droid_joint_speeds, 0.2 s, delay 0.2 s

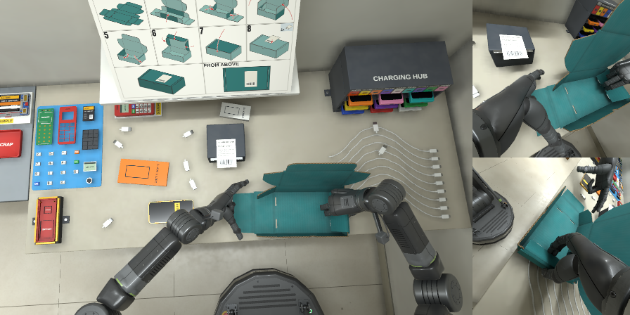R joints 53 35 -38 89 74 -97 -52, 487 -203 864, 1 -23 -97, 2 97 -23, 36, tips 16 26 126, 23 77 124, 8 78 125, -9 31 89, -21 41 51. L joints 73 51 -82 98 98 -40 50, 494 92 890, -33 -72 -61, -94 16 31, 96, tips 8 29 114, 26 -140 101, 4 -143 110, -9 -33 68, -20 -34 62. Torso joints 268. Base. Camera 421 124 1984, 22 -1 -98, -6 -100 0

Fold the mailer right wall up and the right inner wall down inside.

[0.00, 0.00, 0.00, 0.00, 0.00, 0.00, 0.00, 0.78, 0.000, 0.000, 0.000, 0.000, 0.000, 0.000, 0.000, 0.000, 0.000, 0.000, 0.000, 0.000, 0.000, 0.000, 0.000, 0.10, -0.18, -0.19, 0.18, -0.62, 0.24, 0.89, 0.00, 0.000, 0.000, 0.000, 0.000, 0.000, 0.000, 0.000, -0.011, -0.007, 0.000, 0.000, 0.000, 0.000, 0.000, 0.000, 0.000, 0.000, 0.000, 0.00]
